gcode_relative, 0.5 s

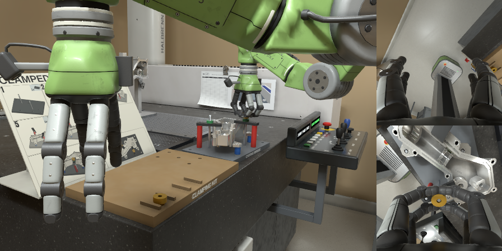R 444 -408 962, 0 0 -100, 79 -61 0, 0, tips 19 -6 129, 18 5 129, -18 6 130, -18 -6 130. L 415 396 1025, 0 0 -100, 49 -87 0, 126, tips 18 74 147, 18 -74 147, -18 -74 147, -18 74 147. Base. Camera 174 664 1157, 40 -89 -20, -91 -42 2

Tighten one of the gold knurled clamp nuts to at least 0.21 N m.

T1 G91 G1 X-0.3 Y0.3 Z-0.5 A0.1 B-0.3 C-32.7 S16.4
T1 M100 (thumb) 0.2 -16.0 6.1
T1 M100 (index) 0.0 23.1 8.3
T1 M100 (middle) 0.0 23.6 8.6
T1 M100 (ring) 0.0 -23.8 8.8
